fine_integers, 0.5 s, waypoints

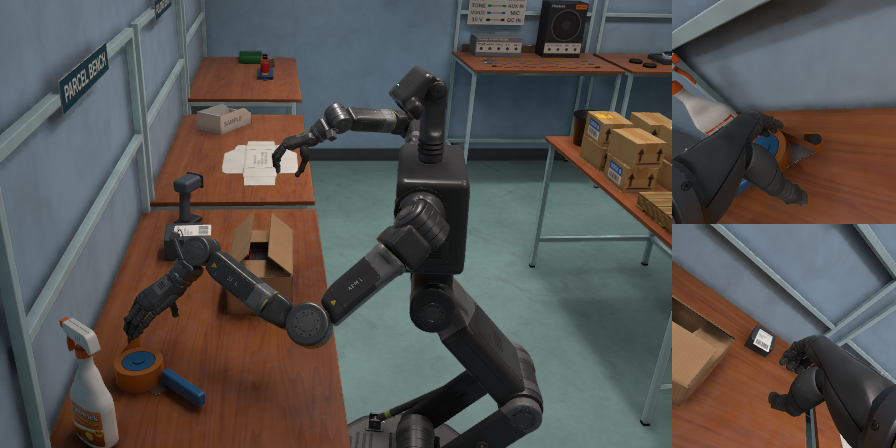R 420 -332 270, 25 5 -97, 95 16 25, 45, tips 15 17 124, 21 76 125, 4 76 126, -12 77 122, -28 79 109. L 636 295 109, 19 -17 -97, -72 -70 -2, 96, tips 15 12 123, 21 -106 124, 4 -107 125, -13 -106 121, -28 -105 102. Base. Camera 78 1598 1012, 9 -90 -42, -99 -11 3
42036,-33204,27024,19092,22658,2950,4462,1540,1684,12430,2119,7649,12511,426,7645,12560,-1233,7714,12174,-2756,7907,10904,63609,29508,10904,27914,-11876,3795,9600,1505,1207,12263,2117,-10611,12407,374,-10682,12524,-1290,-10628,12118,-2782,-10464,10186,0,0,0

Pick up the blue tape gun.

42097,-33107,27028,19091,22655,2957,4476,1533,1720,12466,2116,7655,12509,427,7578,12514,-1236,7695,12171,-2753,7931,10888,64566,37912,9132,30023,-6113,3995,9600,1506,1216,12260,2112,-10620,12388,444,-10697,12511,-1289,-10645,12114,-2780,-10468,10184,-1,-7,2
